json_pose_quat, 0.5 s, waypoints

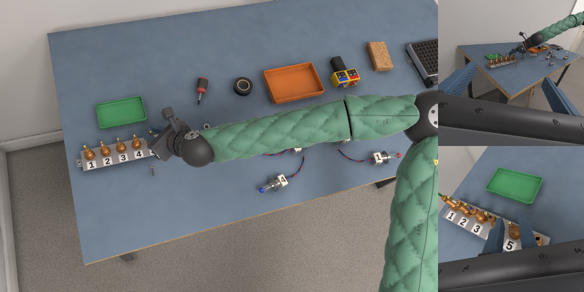R 844 -393 78, 76 -1 -65, -1 -100 0, 24. L 755 177 244, 19 -98 -7, -98 -18 -5, 110. Camera 524 -105 998, 15 -38 -91, -79 -60 12
{"right": {"position": [0.844, -0.393, 0.078], "rotation": [0.002, 0.909, -0.005, 0.417], "gripper": 0.024}, "left": {"position": [0.755, 0.177, 0.244], "rotation": [0.420, 0.551, -0.482, 0.536], "gripper": 0.110}}

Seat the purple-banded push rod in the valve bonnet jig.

{"right": {"position": [0.824, -0.383, 0.110], "rotation": [0.005, 0.909, -0.003, 0.416]}, "left": {"position": [0.755, 0.177, 0.245], "rotation": [0.420, 0.551, -0.482, 0.537]}}
